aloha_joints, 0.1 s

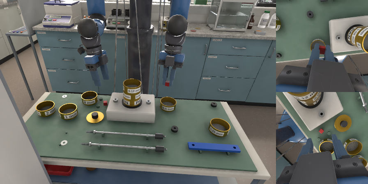R joints -12 -7 112 9 -99 -58, 396 -112 150, 6 17 -98, 95 -31 1, 54. L joints -6 -10 119 1 -97 -7, 409 179 175, 20 -4 -98, -23 -97 -1, 17. Torso joints 845. Base. Camera 1058 124 547, -83 -9 -56, -12 99 2
[-0.100, -0.174, 2.075, 0.019, -1.699, -0.128, 0.18, -0.211, -0.121, 1.950, 0.161, -1.729, -1.017, 0.57, 0.845, 0.000, 0.000, 0.000]

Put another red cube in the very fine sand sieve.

[-0.296, -0.119, 2.085, -0.041, -1.759, 0.161, 0.10, -0.074, -0.105, 1.825, 0.191, -1.715, -1.536, 0.40, 0.845, 0.000, 0.000, 0.000]
